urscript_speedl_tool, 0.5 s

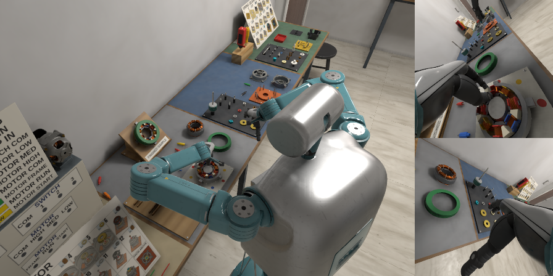R 203 939 980, 0 100 0, -25 0 97, 96, tips 15 -32 111, 21 125 112, 4 125 112. L 8 1014 854, 2 100 9, -17 9 -98, 2, tips 15 -34 124, 16 -59 125, 7 -44 63. Base. Camera 1062, 0 71 70, 100 0 0

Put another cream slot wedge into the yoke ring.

speedl(in_tool([0.000, 0.000, 0.000, 0.00, 0.00, 0.00]), a=5) # right
rq_move(0) # right
set_thumb([0.000, 0.000, 0.000]) # right
set_index([0.000, 0.000, 0.000]) # right
set_middle([0.000, 0.000, 0.000]) # right
speedl(in_tool([-0.002, 0.000, -0.001, 0.00, 0.00, 0.00]), a=5) # left
rq_move(219) # left
set_thumb([0.000, 0.015, 0.001]) # left
set_index([-0.002, -0.016, 0.000]) # left
set_middle([0.000, 0.001, 0.013]) # left
set_base([0.000, 0.000, 0.000])
